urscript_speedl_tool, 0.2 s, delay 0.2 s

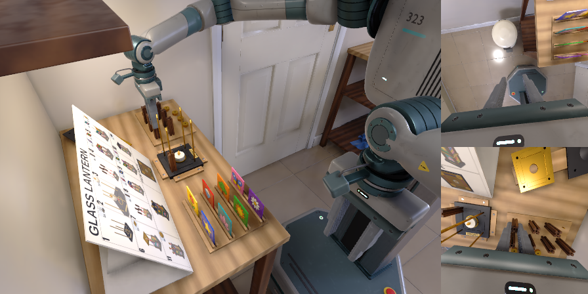R -236 548 754, 0 100 0, -51 0 86, 17. L 223 451 250, 0 100 0, -50 0 86, 46. Base. Camera 630, 0 66 75, 100 1 0

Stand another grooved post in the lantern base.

speedl(in_tool([-0.013, -0.038, -0.216, 0.00, 0.00, 0.00]), a=5) # right
rq_move(235) # right
speedl(in_tool([0.000, 0.000, 0.000, 0.00, 0.00, 0.00]), a=5) # left
rq_move(164) # left
set_base([0.000, 0.000, 0.00])
